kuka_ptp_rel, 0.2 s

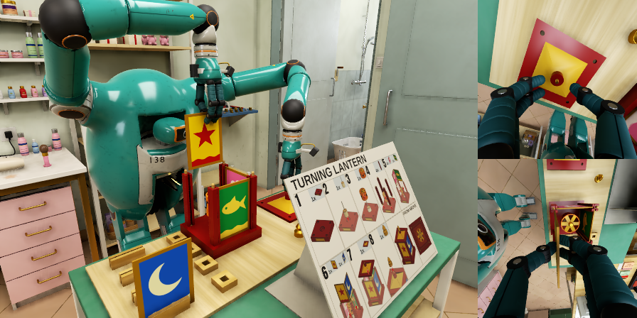R joints 128 40 -74 102 118 -93 90, 348 21 327, 6 -3 -100, 100 2 6, 0, tips 0 -8 145, 12 7 146, -12 6 147. L joints 98 80 -95 117 -85 70 -13, 414 281 92, 0 0 -100, 37 -93 0, 38, tips 0 28 145, 12 -27 147, -12 -27 146. Torso joints 470. Base. Camera 1000 -416 459, -74 61 -30, 64 77 -1

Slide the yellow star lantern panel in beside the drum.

R: PTP_REL {A1 -0.33, A2 -0.35, A3 -0.26, A4 0.23, A5 -0.41, A6 0.29, A7 0.13}
L: GRIP(37.8)
